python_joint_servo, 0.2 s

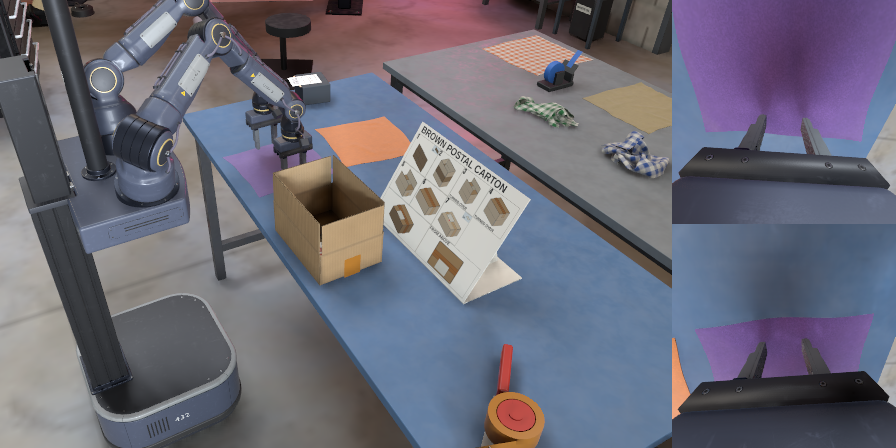R joints -40 77 -44 82 37 43 82, 524 -51 34, 0 0 -100, -100 -3 0, 50. L joints -5 60 -3 88 -29 37 -61, 520 148 34, 0 0 -100, -100 -2 0, 50. Torso joints 590. Base. Camera -181 -1525 1083, 40 68 -61, 87 -50 1
right.servo_j([-0.704, 1.336, -0.761, 1.427, 0.640, 0.747, 1.433])
right.gripper.move(0.050)
left.servo_j([-0.083, 1.047, -0.053, 1.537, -0.513, 0.645, -1.069])
left.gripper.move(0.050)
torso.move(0.590)
base.move(0.000, 0.000, 0.000)

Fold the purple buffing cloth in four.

right.servo_j([-0.687, 1.363, -0.747, 1.416, 0.648, 0.724, 1.429])
left.servo_j([-0.075, 1.079, -0.060, 1.526, -0.521, 0.617, -1.065])
